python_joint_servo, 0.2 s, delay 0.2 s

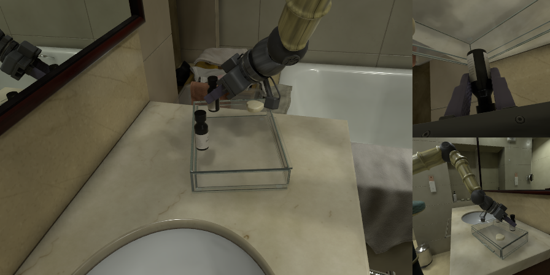R joints -51 63 -32 103 -25 -34 47, 636 312 107, 66 35 -67, -47 88 -1, 27. Torso joints 728. Camera 40 663 486, 71 -39 -59, -50 -86 -4
arm.servo_j([-0.890, 1.096, -0.560, 1.794, -0.440, -0.585, 0.819])
arm.gripper.move(0.027)
torso.move(0.728)

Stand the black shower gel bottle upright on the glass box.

arm.servo_j([-0.885, 1.106, -0.557, 1.793, -0.441, -0.597, 0.813])
arm.gripper.move(0.056)
